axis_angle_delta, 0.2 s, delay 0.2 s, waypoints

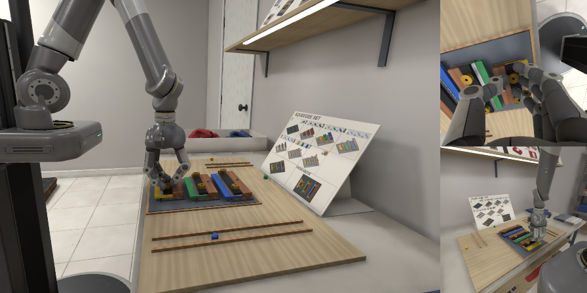R 408 -89 73, 1 0 -100, -98 19 -1, 17, tips 0 -21 175, 30 7 177, 0 20 179, -30 6 177. Base. Camera 448 -776 341, 16 96 -23, 99 -16 4

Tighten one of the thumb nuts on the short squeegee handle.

position: -0.1 0.0 -0.1; rotation: -0.17 0.38 0.91 0.4; gripper: 2.5; thumb: 0.0 -0.4 0.0; index: 0.0 0.5 0.0; middle: 0.0 0.5 0.0; ring: 0.0 0.5 0.0
base: 0.0 0.0 0.1
